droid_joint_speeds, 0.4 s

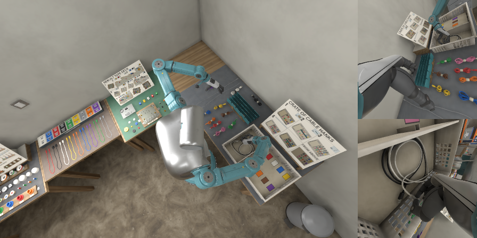R joints 70 9 -104 41 134 -69 168, 476 -9 51, 20 74 -65, -94 -5 -35, 0, tips 17 35 107, 19 54 108, 7 44 67. L joints 44 106 -46 133 98 -41 -3, 348 345 308, 0 0 -100, -83 56 0, 96, tips 15 12 123, 21 -106 124, 4 -106 125. Torso joints 377. Base. Camera 61 -287 1450, -3 41 -91, 94 -31 -17

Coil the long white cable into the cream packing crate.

[0.00, -0.03, -0.05, -0.01, -0.08, 0.08, 0.08, 1.00, 0.000, 0.000, 0.000, 0.000, 0.000, 0.000, 0.000, 0.000, 0.000, 0.00, 0.00, 0.00, 0.00, 0.00, 0.00, 0.00, 0.00, 0.000, 0.000, 0.000, 0.000, 0.000, 0.000, 0.000, 0.000, 0.000, 0.000, 0.000, 0.000, 0.000]
